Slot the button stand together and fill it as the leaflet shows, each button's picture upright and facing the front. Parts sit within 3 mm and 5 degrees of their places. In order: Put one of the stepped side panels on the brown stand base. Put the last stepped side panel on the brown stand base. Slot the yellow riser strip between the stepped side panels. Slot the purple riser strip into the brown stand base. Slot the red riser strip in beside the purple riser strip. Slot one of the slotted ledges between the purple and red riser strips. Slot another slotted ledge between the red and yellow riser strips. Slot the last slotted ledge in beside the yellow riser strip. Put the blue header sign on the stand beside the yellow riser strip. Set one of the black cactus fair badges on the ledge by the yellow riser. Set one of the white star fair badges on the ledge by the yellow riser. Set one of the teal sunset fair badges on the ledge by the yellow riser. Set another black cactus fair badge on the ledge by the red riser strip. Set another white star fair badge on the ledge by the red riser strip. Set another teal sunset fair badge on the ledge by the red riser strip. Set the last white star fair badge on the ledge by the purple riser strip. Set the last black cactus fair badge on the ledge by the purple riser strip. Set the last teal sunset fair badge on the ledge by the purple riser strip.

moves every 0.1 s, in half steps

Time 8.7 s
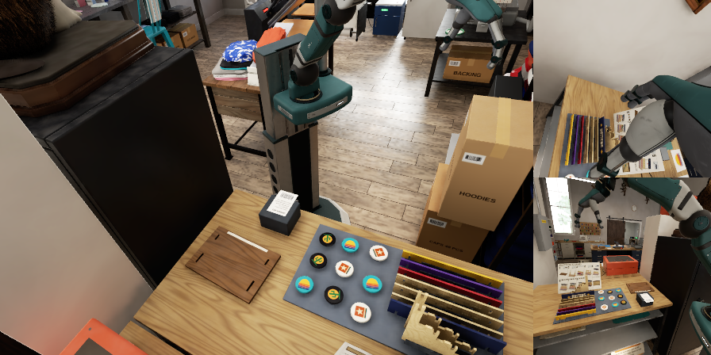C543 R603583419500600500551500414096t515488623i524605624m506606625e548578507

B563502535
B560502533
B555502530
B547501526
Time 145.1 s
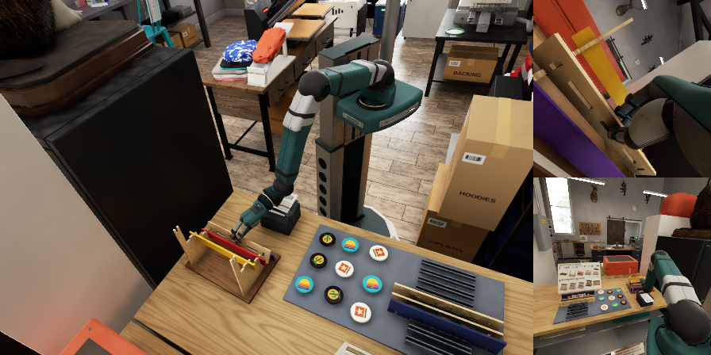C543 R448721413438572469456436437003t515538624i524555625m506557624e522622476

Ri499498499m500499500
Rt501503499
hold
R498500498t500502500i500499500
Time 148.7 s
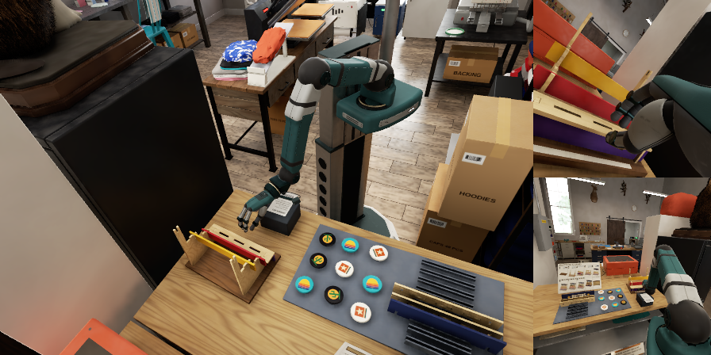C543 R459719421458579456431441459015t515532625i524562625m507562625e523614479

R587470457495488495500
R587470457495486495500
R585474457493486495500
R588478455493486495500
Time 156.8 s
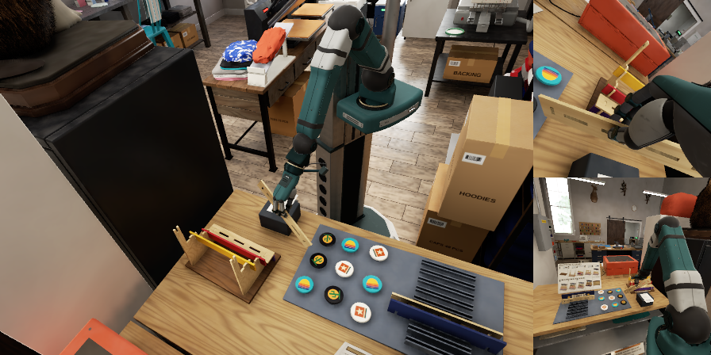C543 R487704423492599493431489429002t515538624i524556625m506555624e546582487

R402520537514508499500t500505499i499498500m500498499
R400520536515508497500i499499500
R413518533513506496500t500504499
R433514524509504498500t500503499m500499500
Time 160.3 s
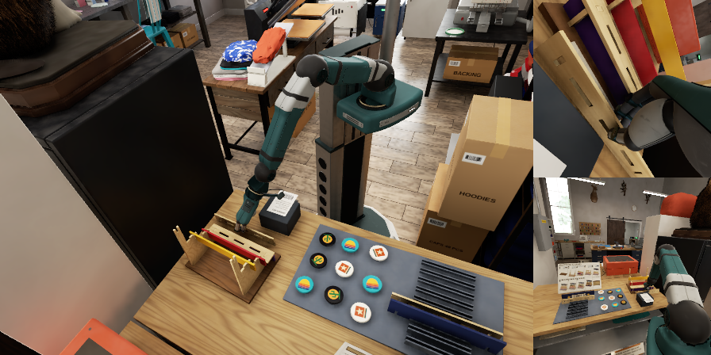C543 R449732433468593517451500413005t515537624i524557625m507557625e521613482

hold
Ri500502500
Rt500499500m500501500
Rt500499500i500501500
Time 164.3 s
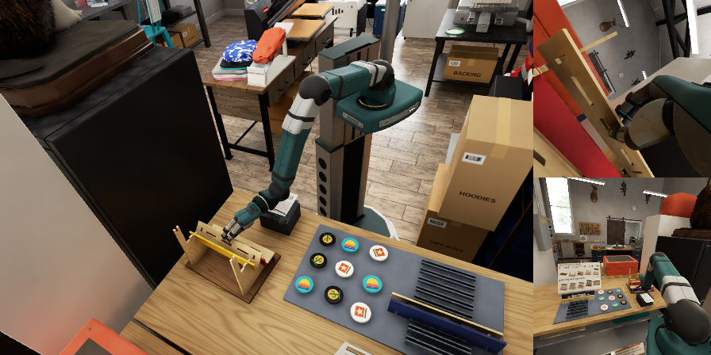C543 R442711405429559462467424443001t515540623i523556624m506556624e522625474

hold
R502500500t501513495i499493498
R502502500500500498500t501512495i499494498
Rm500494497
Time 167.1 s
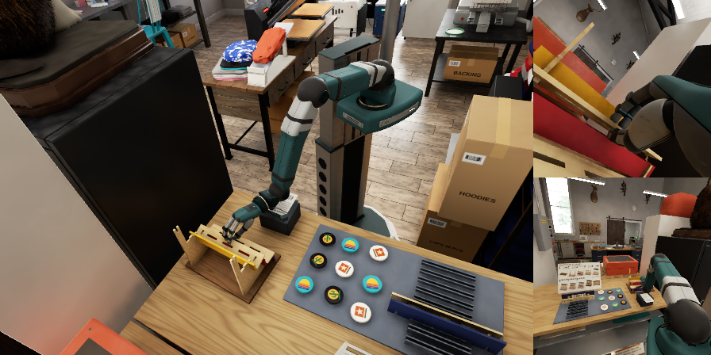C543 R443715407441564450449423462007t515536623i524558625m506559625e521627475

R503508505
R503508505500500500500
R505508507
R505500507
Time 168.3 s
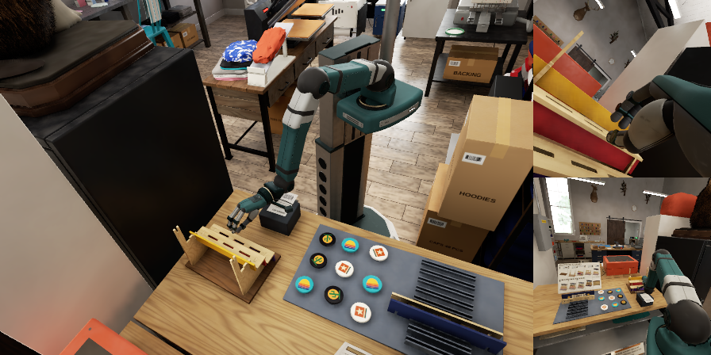C543 R447711414441563451449423463012t515533624i524560625m507560625e521620477

hold
R508500499i500501500m500501500
R541502487499494496500
R578504474495490493500
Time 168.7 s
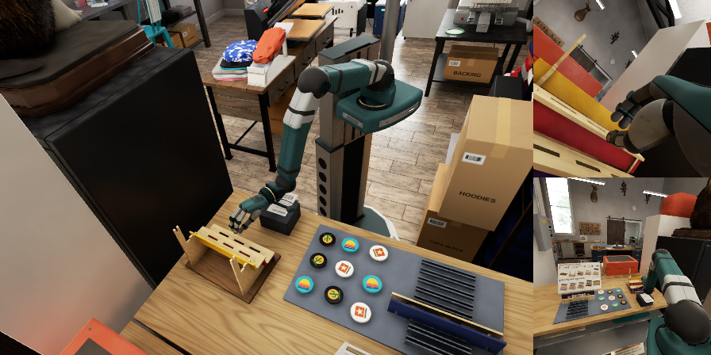C543 R451711413442564449448423462013t515533624i524561625m507561625e523619476

R593506468496486491500
R596506467496486491500
R595506469496486491500
R596506467498484489500
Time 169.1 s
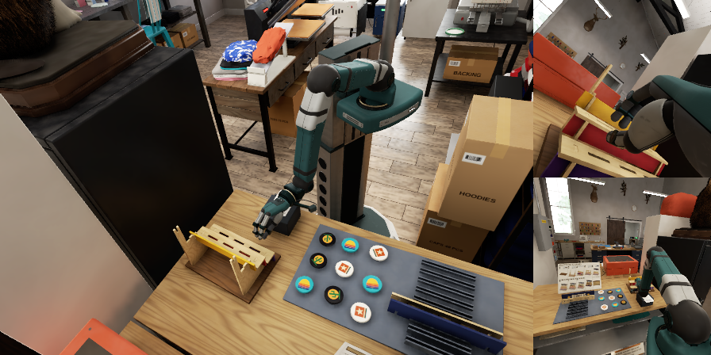C543 R472713406452566441447425459013t515533624i524561625m507561625e529616471

R596506465498484489500
R598506467498484491500
R598506467498484491500
R596506465498484489500
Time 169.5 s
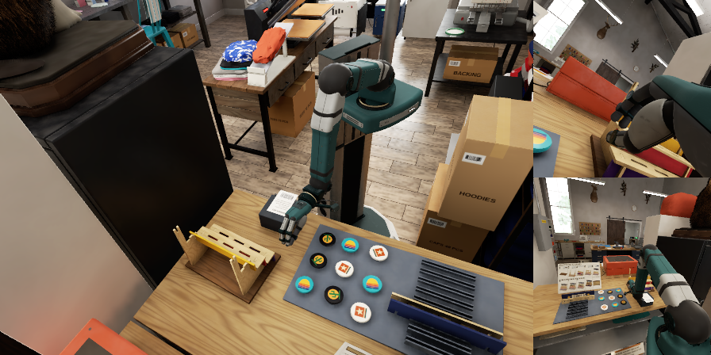C543 R494714399464568435447428454013t515533624i524561625m507561625e537614465

R596506467498484489500
R598506467498482489500
R598506465498482489500
R598506465498482489500
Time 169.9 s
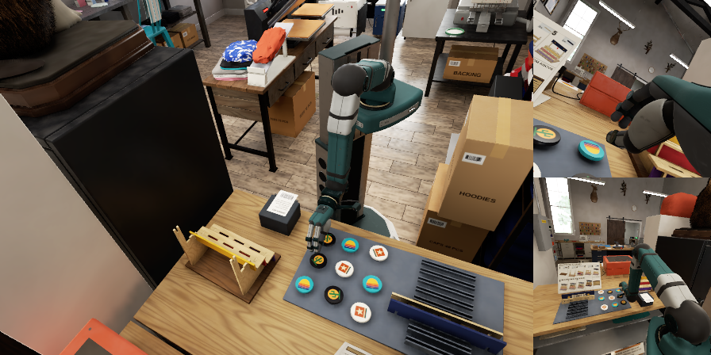C543 R515715391478569431448432449013t515533624i524561625m507561625e547613459

R598506467500482490500
R598506467500482490500
R598506465500482490500
R598508465502482490500
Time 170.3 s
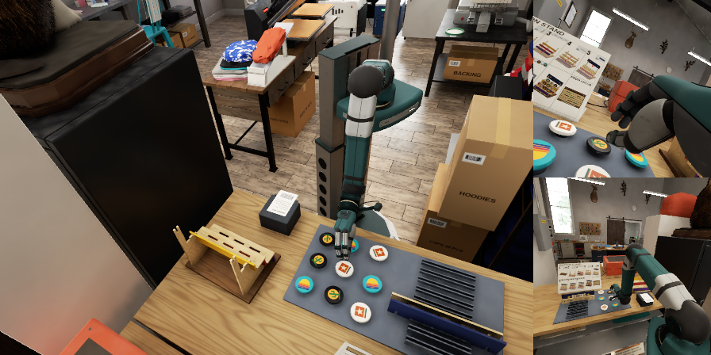C543 R536717384493570429450436442013t515533624i524561625m507561625e557613454

R598506465502482490500
R596506465500482490500
R593506458502482490500
R590506452502484490500
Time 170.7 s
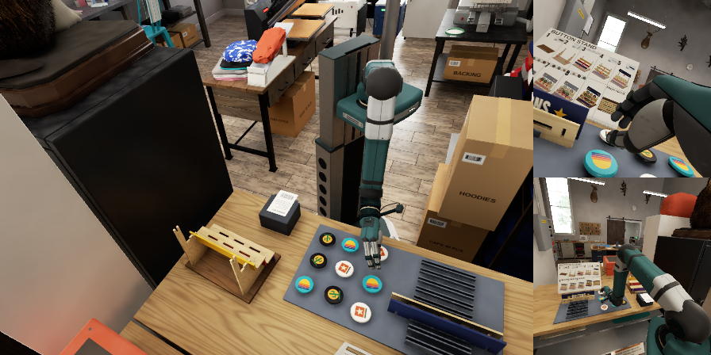C543 R557719376507571429454440435013t515533624i524561625m507561625e568614451

R584504442502484490500
R579504433502486490500
R574506428504488491500
R572506428503488492500
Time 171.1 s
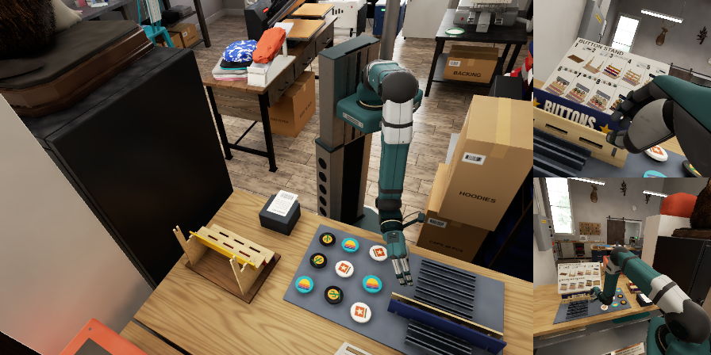C543 R575720362520571432457444429013t515533624i524561625m507561625e577617448

R572504428503490492500
R568504429503490492500
R555504443501492492500
R538502460501496494500
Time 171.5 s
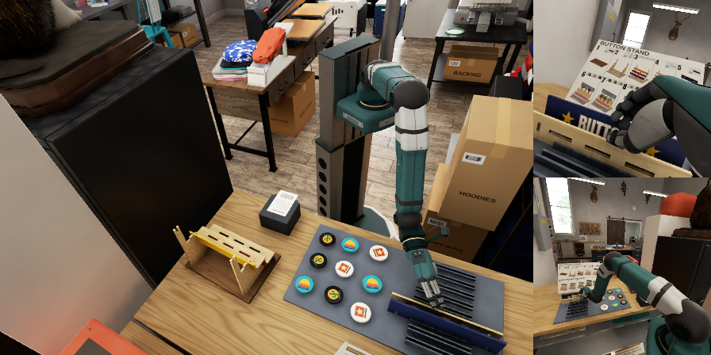C543 R590721347529571436459448425013t515533624i524561625m507561625e584623446

R520500479
hold
R500500500500500500500
hold
R498502500
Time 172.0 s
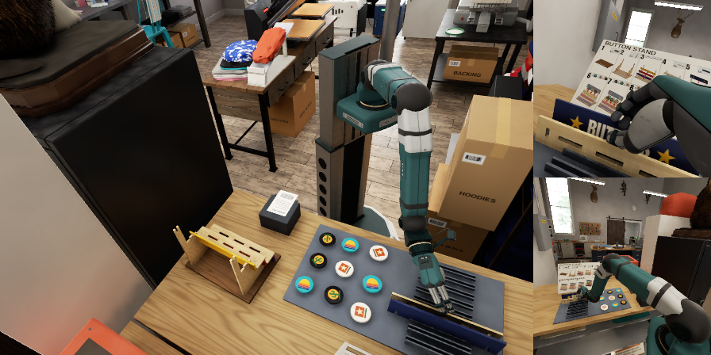C543 R592721344531571436459449424013t515533624i524561625m507561625e585624445

R498512500500500502500
R498522502
R498524502
R498520500
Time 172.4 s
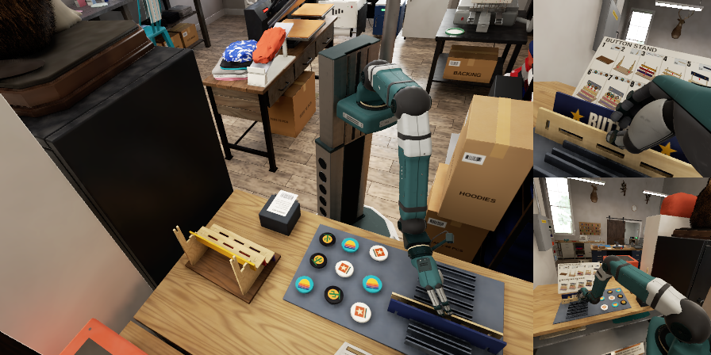C543 R592725344530571436460449424013t515533624i524561625m507561625e585628444

R500520500
R500518500
R500518500
R500518500
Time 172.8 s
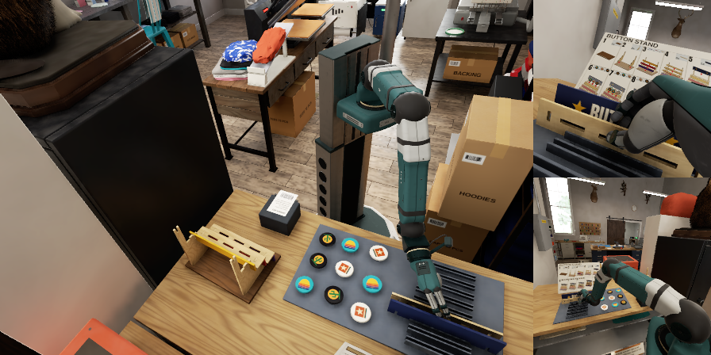C543 R592729344530571436460449424013t515533624i524561625m507561625e585631444

hold
R500502500
hold
hold
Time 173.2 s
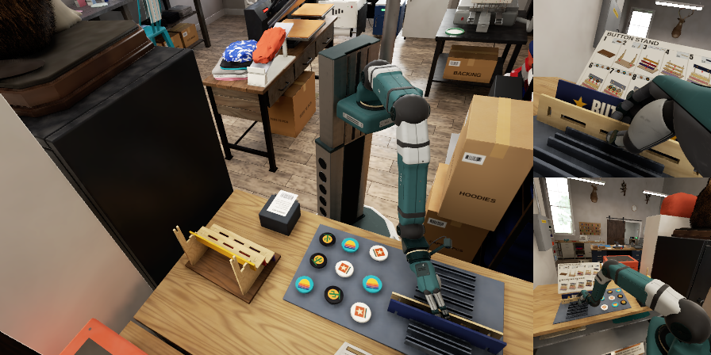C543 R592730344530571436460449424013t515533624i524561625m507561625e585633443

Rt500505500i500497501m500496501
hold
Ri500496500m500496500
Rt501504499
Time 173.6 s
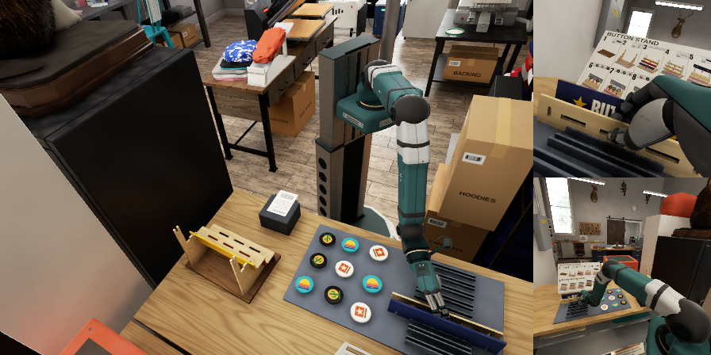C543 R592730344530571436460449424007t515536625i524559626m507557626e585633443

R500498500t501511496i499495497m500496497
R500490500t502515494i499494497m499495497
R500482500t501512496m499497498
R498478500t501513495i499491497m499495498
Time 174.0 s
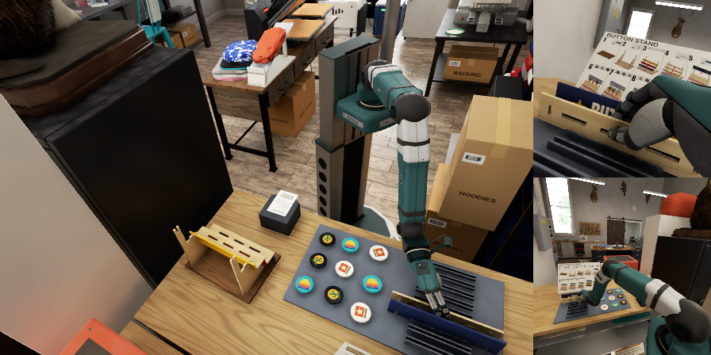C543 R592729344530571436460449424003t516539624i524559625m506555624e585631444

R495476503t501516494i498489497m500494497
R479464527502502502500t501516494m500493497
R461450548505506505500i498493498
R441452556509508508500t501515494
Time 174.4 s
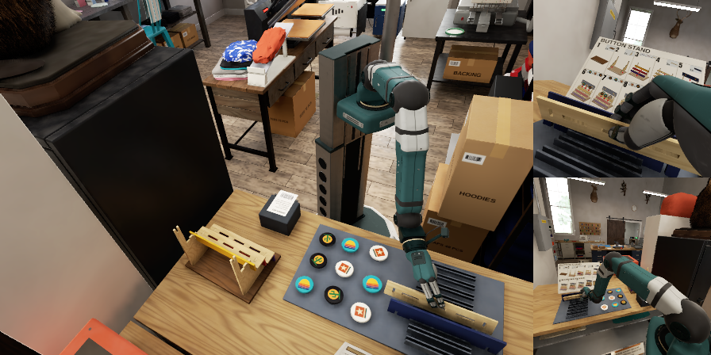C543 R587721350527573437459449424001t515540624i524556625m506555624e583621446

R427464554512508512500t501513496i499495498m500494498
R422472551516508513500t501511496m500495498
R420470550516510511500t501510496i499496498m500496498
R420470550516510511500t501508497i499497499m499497498
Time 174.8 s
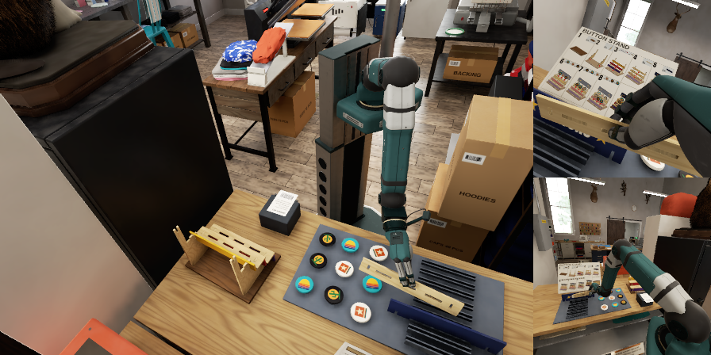C543 R570714361517580443458454422002t515539624i523556625m507555624e575606453

R417470552516510511500t500507498
R418470550516510511500i500497499
R418470550516510511500t501509497i500496499m500496499
R420470550519510510500
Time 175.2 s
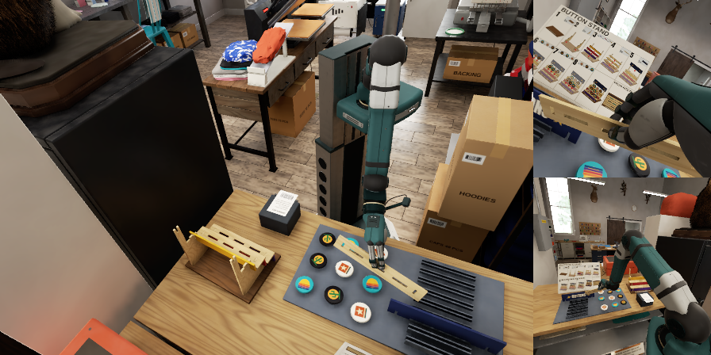C543 R552707373506588452456459420002t515539624i524557625m506556624e568595461

R418470550519510508500
R416470550517510507500t500508497
R415470552517510507500t500507498i499497499
R418470550517510507500t500506498
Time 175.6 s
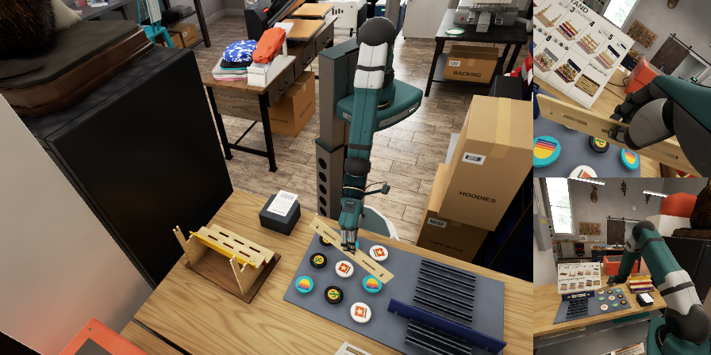C543 R534701384498593464451467419002t515539624i524557625m506555625e563587471

R418472550517508505500i499498499m500497498
R415472552519510506500t500506498
R415476552518510503500t500505499m500498499
R415488553518510503500t500506498
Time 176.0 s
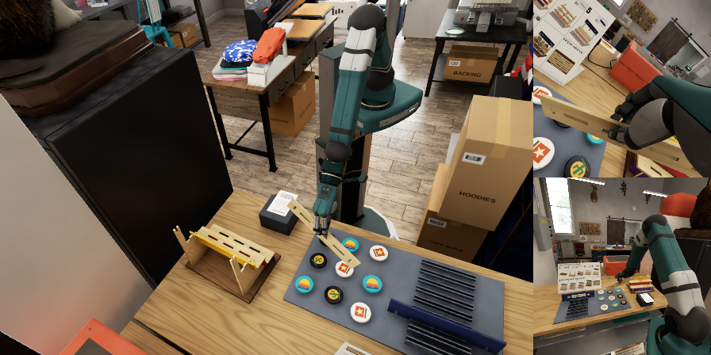C543 R517695396493597477447476419003t515539624i523557625m506555624e558581480

R413500553518508503500t500508498m500497499
R413516553518508501500
R415528553516508501500t500507498
R417532552516508501500t500506498
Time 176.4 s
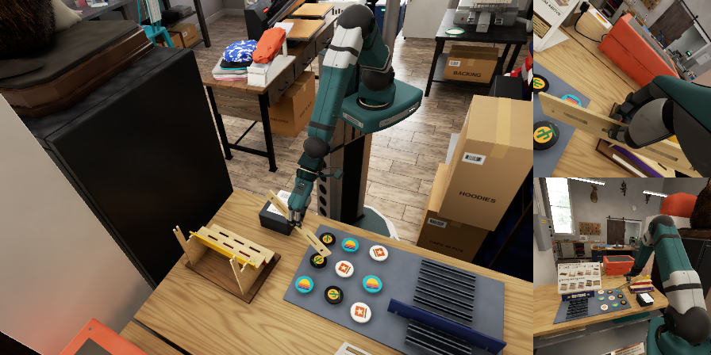C543 R498699408491599490442486420002t515539624i523557625m507556625e551582483

R419534552516508499500t499504498i500498500m499497499
R419534552514508499500m499498499
R421534553514508499500t499503499i500499500m499497499
R435528543512506500500t500504499
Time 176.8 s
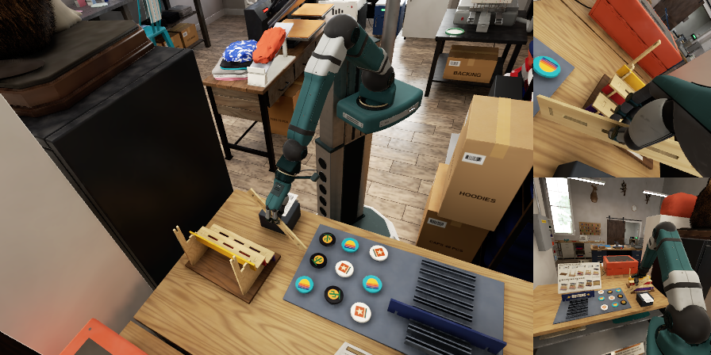C543 R481706419492600502437497423003t515538624i523557625m506556625e541588484

R454520530508504499500t500505499
R474520518
R490524508i500498500
R489522506503496505500t500504499
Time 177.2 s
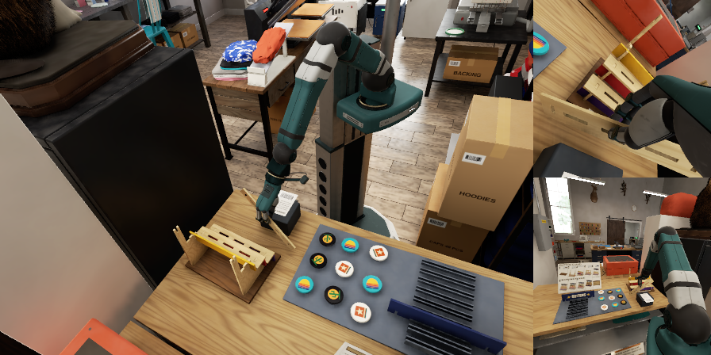C543 R475712423493600506435500424003t515539624i524557626m506555625e537592483

R482518507505494507500t499503499i500499500m500498499
R482518509505492507500t499502499m500499499
R482518507505492507500t500502499
R483518505505492507500t500501500
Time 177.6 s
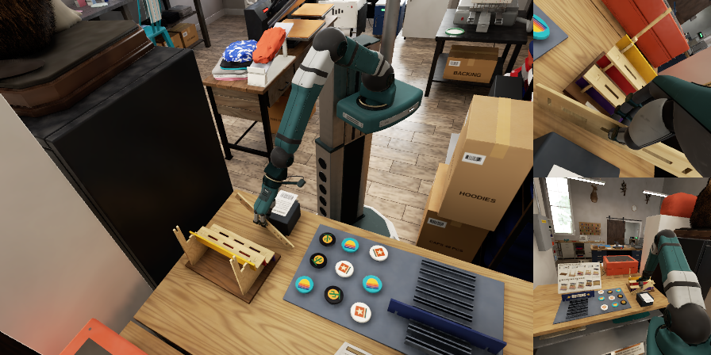C543 R471716425487599509440500420004t514538624i524557626m506556625e534595482

R481518505505492507500m500499500
R483522505505492507500t501503499
R483522503505492507500
R484522501505492507500
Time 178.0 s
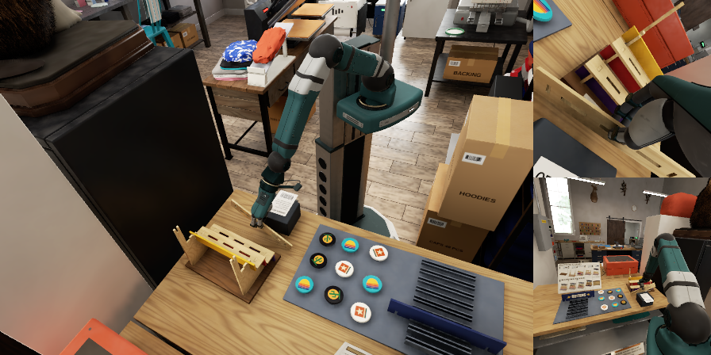C543 R467720426482598512445500416004t515538624i524557626m506556625e531599481

R486522501503492507500t500502500
R486524499502492509500m500498499
R486524499504492509500t500503500m500497499
R486524497505492507500t500503499m500498499
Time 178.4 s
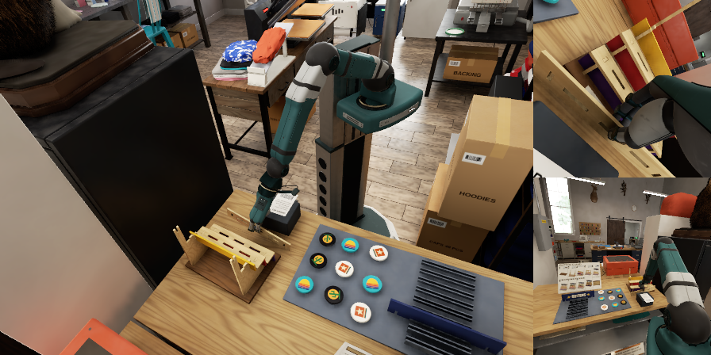C543 R463726426475596514450500413004t515538625i524557626m506556625e528604480

R489524496503492507500t500502499
R492522497503494507500
R494514497501494504500m500499500
R494512497501496504500
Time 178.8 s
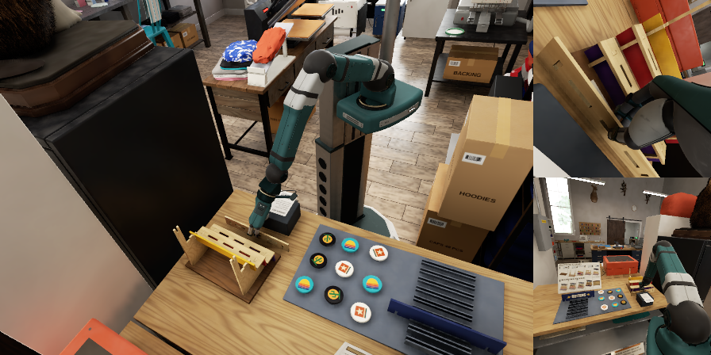C543 R461730425471595514455500411004t515538624i524557626m506556625e527608479

R496512497501496504500t500501500
R498508500
hold
hold
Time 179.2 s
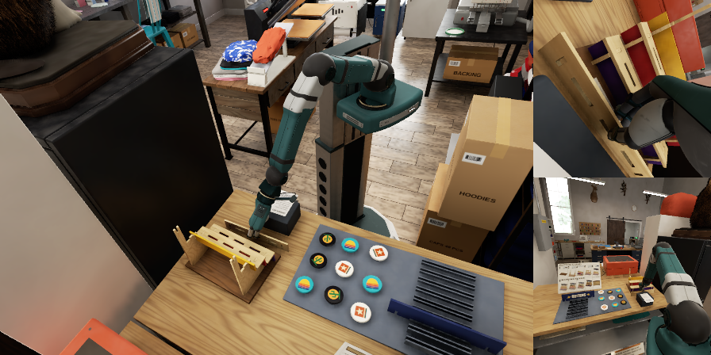C543 R460732425469594514457499410004t515537625i524557626m506556626e526610478

R500500500
Rt500501500m500499500
Rt500499500i500501500m500501500
Rt500496500i500504500m500504500
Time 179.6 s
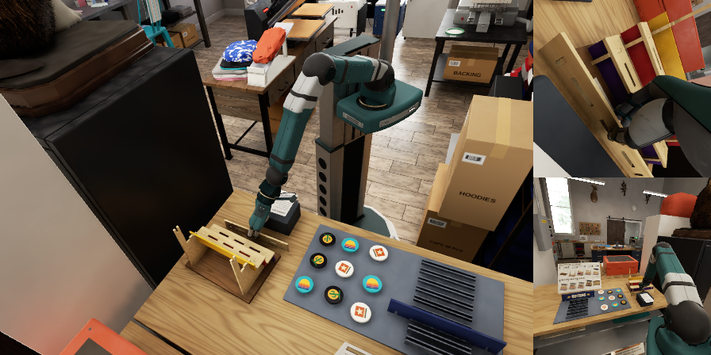C543 R460732425469594514457499410005t515537625i524557626m506557626e526610478

Rt500496500i500505500m500505500
Rt500496500i500503500
Rt500498500m500501500
Rt501500500i500499500
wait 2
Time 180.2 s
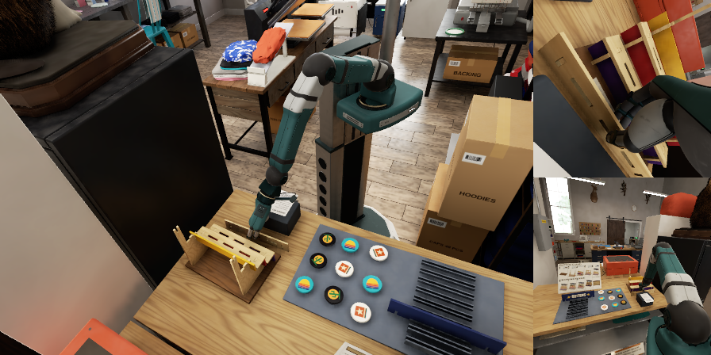C543 R460732425469594514457499410012t515533625i524560626m506560626e526610478

Rt500505499i500498499m500498499
Rt501514495i499493497m500493497
Rt500506498i500497499m500498499
Rt501513495i499494498m500494497
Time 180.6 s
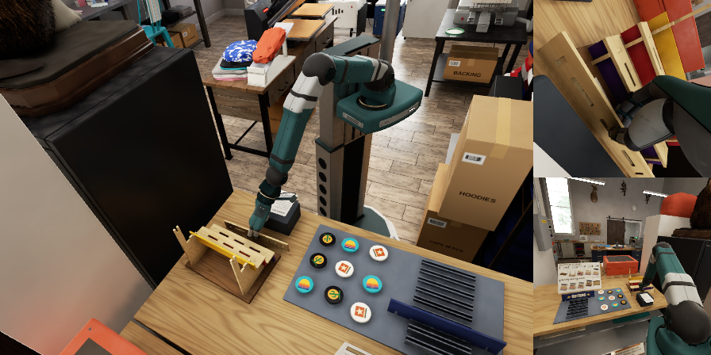C543 R460732425469594514457499410003t515539623i524558624m506557624e526610478

Rt503522490i498489496m499490495
Rt504527486i497486494m499487493
R500492500t503526487
R500480500t503524488
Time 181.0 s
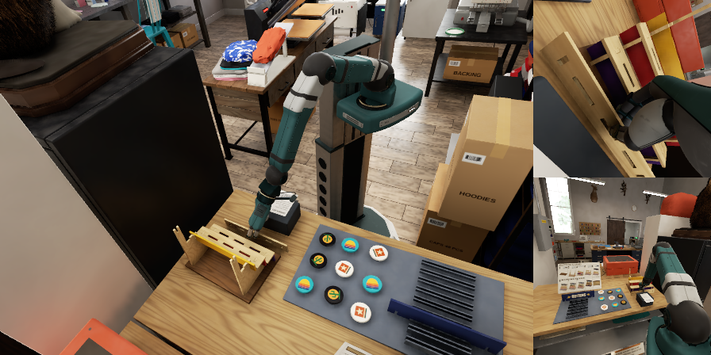C543 R460731425469594514457499410000t515542622i523557624m506556624e526610478

R509460504495502503500t503523489m500488494
R523438510484506511500t503522490i498487495m500489495
R521428508474508518500t503521490i499488495
R507432495470508519500t502519491m498490495
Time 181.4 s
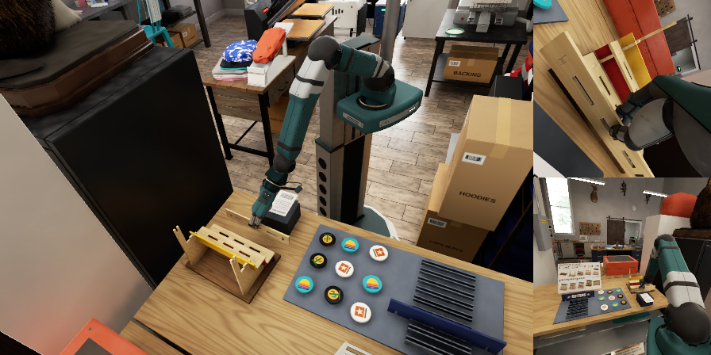C543 R464717425460592502454482413000t516541622i523557624m507556624e531600481

R486442477470506519500t502518492i499489496m498491495
R465450459470506519500t502517493i498490497m499491496
R453454449470506517500t502516493
R451456446470504517500i498491496m500492496
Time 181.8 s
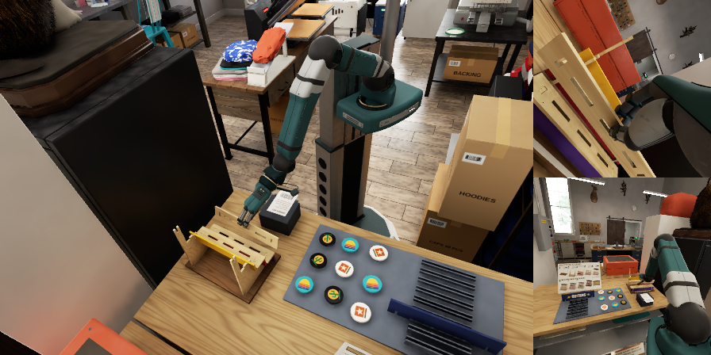C543 R455706415448584484454457422000t516541623i523556625m506556624e531599481

R451456446468504519500t501515494m499493496
R451454446468504519500t501513495i498492497m499493497
R449458444468502519500
R448464442468502517500t502515494
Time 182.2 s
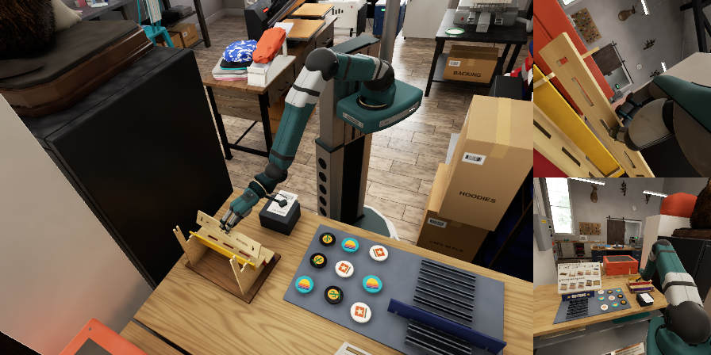C543 R443696403437571467459435436001t515540623i523557625m506556624e528607478

R453484449477500512500t502516493i499490496m500492496
R464512463488500508500
R477522480495500503500t501516494
R491514492
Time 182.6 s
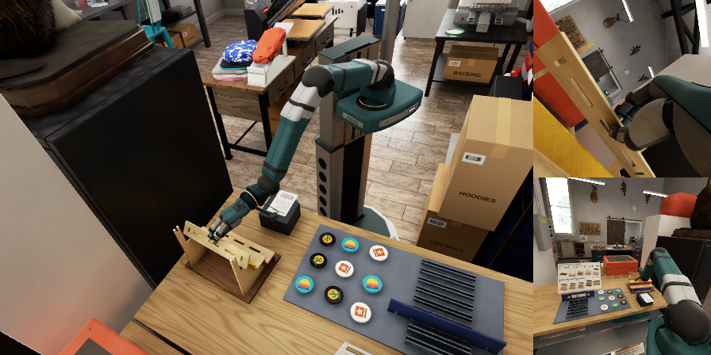C543 R436697395434565462462428442001t515540623i524556625m506556624e525618475

hold
Rt501515494i498492497
R500500500t501514495m499493497
R498504500497500504500t501513495i498493497
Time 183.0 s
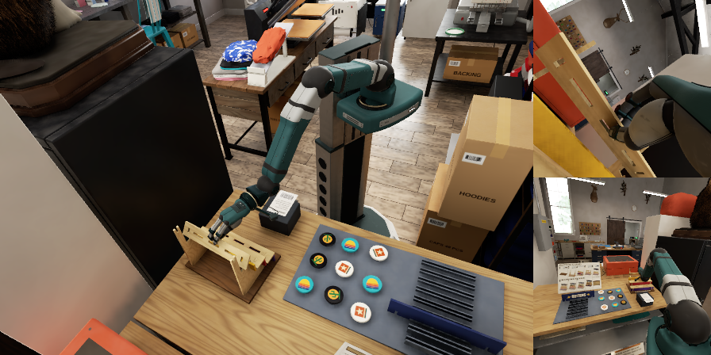C543 R436697395434565462463428442001t515540623i523556625m506556624e524619475

R500510500495500507500
R500514500492500509500m500494497
R500518498490500510500t501512496
R500512498490500508500
